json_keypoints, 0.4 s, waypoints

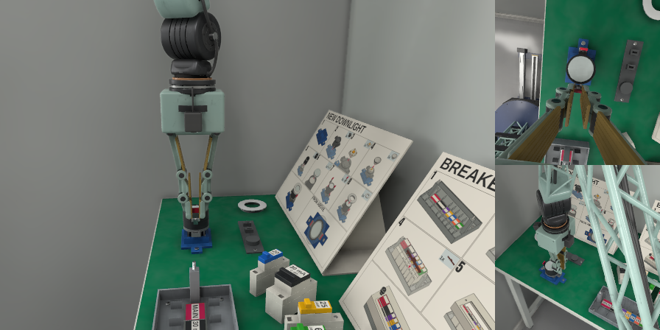R 570 -406 102, 0 0 -100, -1 -100 0, 13. Base. Camera -162 -405 399, 95 -14 -27, -15 -99 1
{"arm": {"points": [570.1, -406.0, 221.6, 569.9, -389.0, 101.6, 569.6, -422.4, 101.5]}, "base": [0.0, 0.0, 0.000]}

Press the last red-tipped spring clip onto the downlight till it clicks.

{"arm": {"points": [570.0, -406.3, 219.3, 570.1, -394.3, 99.4, 569.7, -418.0, 99.3]}, "base": [-0.1, -0.1, 0.000]}
